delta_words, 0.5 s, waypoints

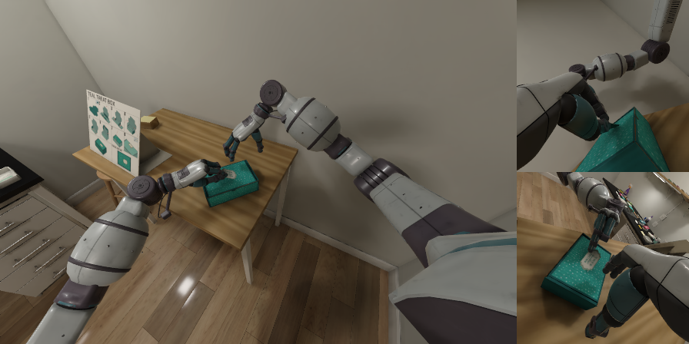R -52 464 561, -4 100 7, -92 0 -39, 110, tips 21 -7 153, 30 123 155, 6 123 154. L -140 485 452, 64 59 49, -58 79 -19, 0, tips 23 -50 152, 27 -65 154, 9 -56 79. Base. Head -24 46. Camera 585, 0 72 69, 100 0 0

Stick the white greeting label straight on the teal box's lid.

R right 0 close 1t500500500i500500500m500499500 L right 5 up 8 away 1 tipaway 1 ccw 5 tipright 4t506486495i502515493m500500500 B500500500
